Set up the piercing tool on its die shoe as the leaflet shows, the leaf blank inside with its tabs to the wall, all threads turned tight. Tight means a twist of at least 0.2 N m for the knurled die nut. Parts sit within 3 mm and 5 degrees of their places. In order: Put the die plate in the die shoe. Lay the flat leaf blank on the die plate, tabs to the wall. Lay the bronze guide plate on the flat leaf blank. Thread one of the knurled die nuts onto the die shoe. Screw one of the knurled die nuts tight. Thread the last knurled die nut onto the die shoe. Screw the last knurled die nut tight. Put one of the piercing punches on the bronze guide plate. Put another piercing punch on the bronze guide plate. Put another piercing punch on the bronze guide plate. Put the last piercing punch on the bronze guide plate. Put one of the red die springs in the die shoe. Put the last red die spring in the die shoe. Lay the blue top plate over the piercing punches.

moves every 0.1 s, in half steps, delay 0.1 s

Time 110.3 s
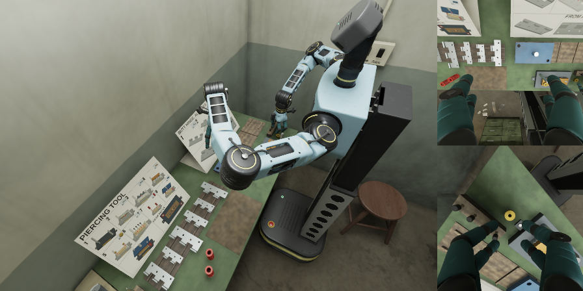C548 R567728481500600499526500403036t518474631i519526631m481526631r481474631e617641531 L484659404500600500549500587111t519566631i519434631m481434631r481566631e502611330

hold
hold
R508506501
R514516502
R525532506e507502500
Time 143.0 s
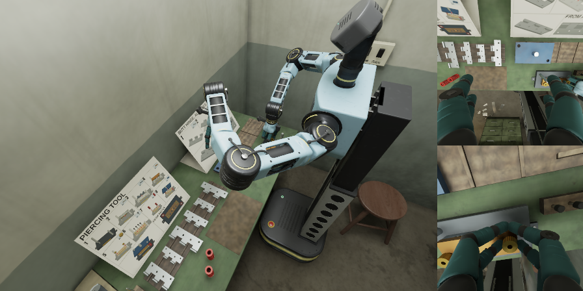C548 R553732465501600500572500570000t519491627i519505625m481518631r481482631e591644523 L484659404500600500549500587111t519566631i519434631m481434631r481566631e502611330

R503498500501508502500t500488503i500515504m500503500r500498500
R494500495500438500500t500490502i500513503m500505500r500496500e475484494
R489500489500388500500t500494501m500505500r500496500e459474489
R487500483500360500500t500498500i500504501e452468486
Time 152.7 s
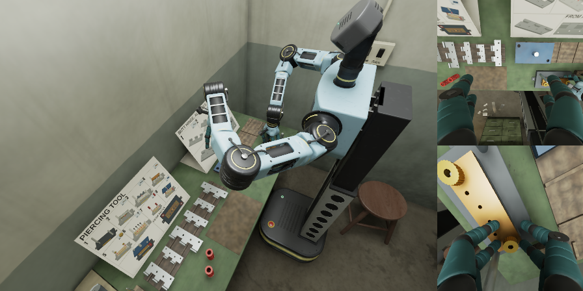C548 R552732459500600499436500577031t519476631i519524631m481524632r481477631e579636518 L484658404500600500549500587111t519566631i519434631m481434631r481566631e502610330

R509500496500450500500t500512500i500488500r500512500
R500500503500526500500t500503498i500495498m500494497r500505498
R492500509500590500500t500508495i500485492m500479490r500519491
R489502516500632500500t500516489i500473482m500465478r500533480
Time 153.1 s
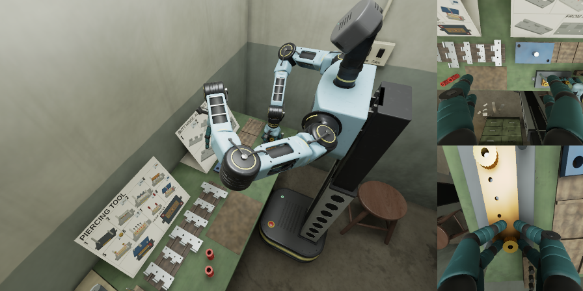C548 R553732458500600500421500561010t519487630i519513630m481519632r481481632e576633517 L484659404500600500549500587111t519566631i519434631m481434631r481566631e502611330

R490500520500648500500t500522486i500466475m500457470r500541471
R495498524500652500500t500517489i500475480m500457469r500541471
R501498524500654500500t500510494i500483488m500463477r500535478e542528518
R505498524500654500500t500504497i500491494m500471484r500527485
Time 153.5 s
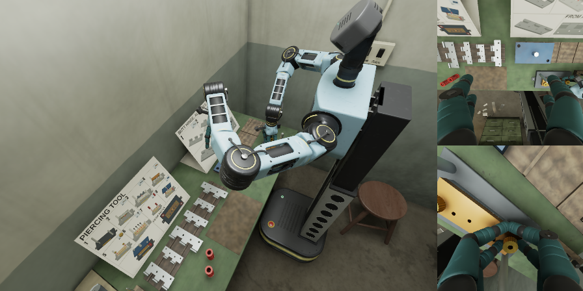C548 R551732462500600499492501600000t519493626i519503624m481517631r481483631e582639520 L484659404500600500549500587111t519566631i519434631m481434631r481566631e502611330

R511498521502652499500t500498501i500500499m500480491r500518492
R517498519502652499500t500492503i500509504m500489496r500509497
R519498515502644499500t500490504i500514505m500494498r500504498
R516498511500604500500t500490503i500514505m500497498r500502499
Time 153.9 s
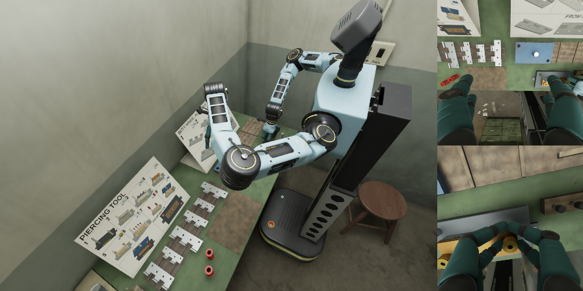C548 R553732465500600500572500570003t519488628i519507626m481518631r481482631e590644523 L484659404500600500549500587111t519566631i519434631m481434631r481566631e502611329

R508498504500548500500t500491502i500513503m500501499r500499499
R498498497500472500500t500493501i500511502m500505500r500497500e486488498
R490500490500410500500t500495501m500505500r500496500
R486500485500370500500
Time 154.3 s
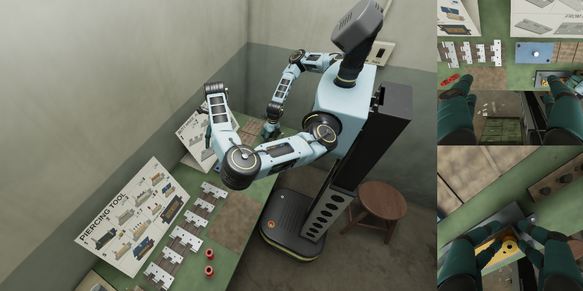C548 R554732466500600500585500553028t519477630i519521630m481521631r481479631e594646524 L485658404500600500549500587111t519566631i519434631m481434631r481566631e502611330

R488500481500354500500r500498500
R493498478498348501500e452468484
R497498477498348501500t500501500i500499501e451468479
R505498476498348501500e455464481
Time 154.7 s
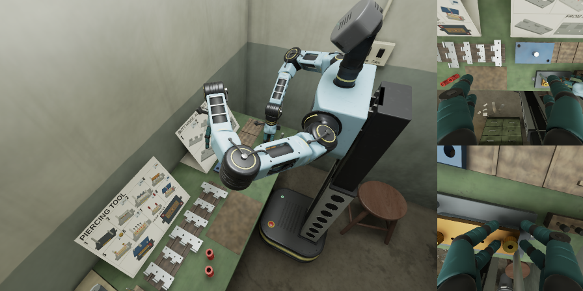C548 R551732463501600500518500598033t519476631i519524630m481524631r481476631e586642522 L484659404500600500549500587111t519566631i519434631m481434631r481566631e502611330

R509498478498348501500e459468479
R514498479500348500500e459464479
R515500483500358500500
R511500489500398500500
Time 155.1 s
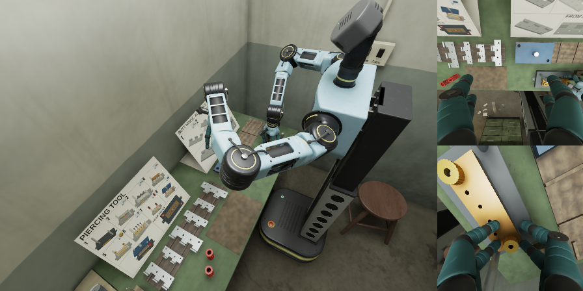C548 R553732459500600500436500577031t519476631i519523631m481524631r481476631e579636518 L484659404500600500549500587111t519566631i519434631m481434631r481566631e502611330

hold
hold
hold
hold
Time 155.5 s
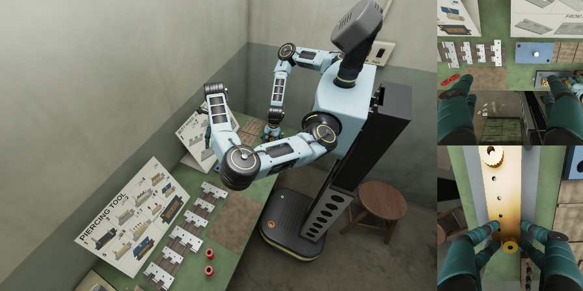C548 R553732458500600500414500551031t519476631i519523631m481524631r481476631e576633516 L484659404500600500549500587111t519566631i519434631m481434631r481566631e502611330

R503498500500500500500
hold
Rt500512500i500487500m500489500r500511500
R503500500498498501500r500512500
R500500503500522503500t500511500i500492500m500488500r500512500
R494500509501570502500i500495500m500501500r500499500
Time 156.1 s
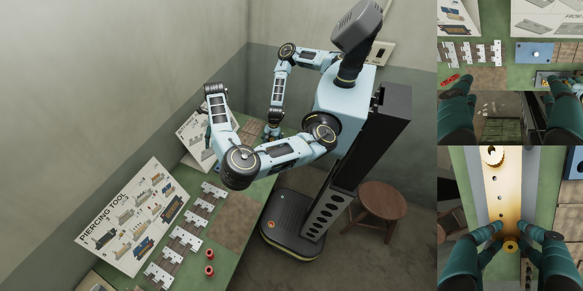C548 R553732458500600500414501551015t519485631i519516632m481519631r481481631e576633516 L484659404500600500549500587111t519566631i519434631m481434631r481566631e502611330

R491500514500614500500t500505497i500489495m500487495r500513495
R490502520500642500500t500513493i500476487m500473487r500527487
R494502522500650500500t500519488i500469479m500463479r500536479e541534521
R498500524500652500500t500518488i500472479m500460475r500539475e542532518
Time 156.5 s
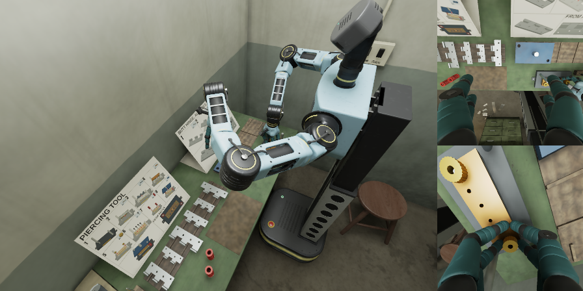C548 R552732460500600500450500587000t519492629i519505628m481518632r481482631e580637519 L484659404500600500549500587111t519566631i519434631m481434631r481566631e502611330

R504500525500654500500t500512493i500481487m500468482r500532482e543530517
R508500524500654500500t500505497i500490493m500476489r500523489e546528518
R514500522500654500500t500498501i500499499m500486495r500514495e547528515
R519500518500652500500t500493502i500508502m500495498r500505498
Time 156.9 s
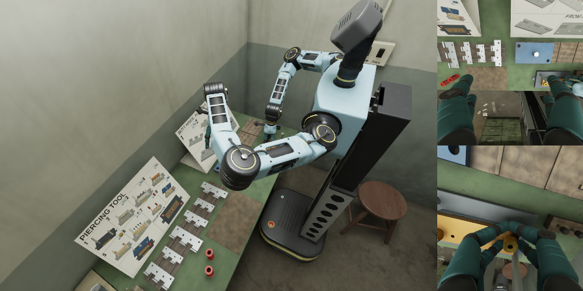C548 R552732464500600499535501594000t519493628i519503627m481518631r481483631e587642522 L484659404500600500549500587111t519566631i519434631m481434631r481566631e502611329

R518500514500626500500t500492502i500509502m500495498r500505498
R513500507502578499500t500490502i500513503m500499499r500501499
R502500503503508500500t500489502i500515503m500504500r500498500
R494500495501438502500t500490501i500514502m500505500r500497499
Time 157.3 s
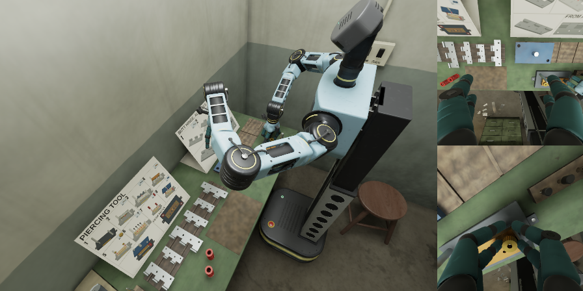C548 R554732466500600499589500546011t519485630i519512629m481518631r481480632e594646524 L484658404500600500549500587111t519566631i519434631m481434631r481566631e502610329

R487498487500388500500i500509501m500505500r500497500
R487498483500360500500t500497500e452472486
R490498480500350500500i500501500e448466484
R496498478500348500500t500501500e449464483
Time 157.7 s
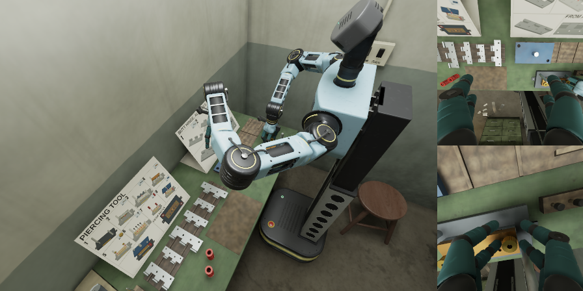C548 R552732465500600500558500582033t519475631i519524631m481523631r481477631e590644523 L484659404500600500549500587111t519566631i519434631m481434631r481566631e502610330

R500498477500348500500e453466481
R505498476498348501500i500499500e457466480
R509500478498348501500e460466480
R515500481500350500500e461466479
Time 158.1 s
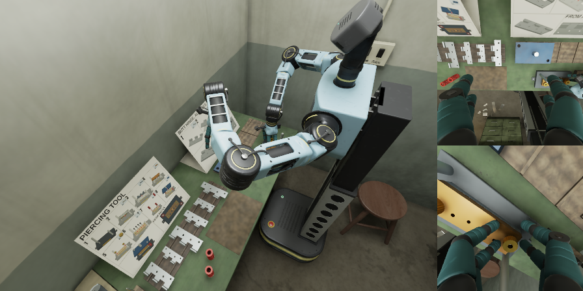C548 R552732461500600500474500597032t519476631i519524631m481524631r481477631e582638520 L484659404500600500549500587111t519566631i519434631m481434631r481566631e502611330

R516500485500376500500t500511500i500489500m500488500r500513500e468470481
R511498491500420500500i500488500
R504498499500488500500t500512500i500488500m500488500
R495500506500560500500t500503498i500492497m500490496r500510495
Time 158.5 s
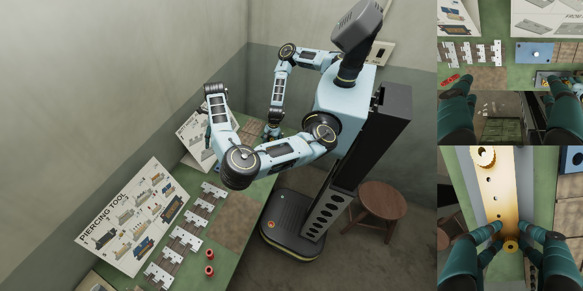C548 R553732458500600500416500554018t519483631i519517631m481519632r481482632e576633517 L484659404500600500549500587111t519566631i519434631m481434631r481566631e502610330

R490500513500614500500t500511493i500480488m500474486r500527485
R489500519500642500500t500518487i500469477m500461474r500539473
R493500523500650500500t500519488i500471478m500459471r500541471
R498498524500652500500t500513492i500480485m500461474r500539474e543532520
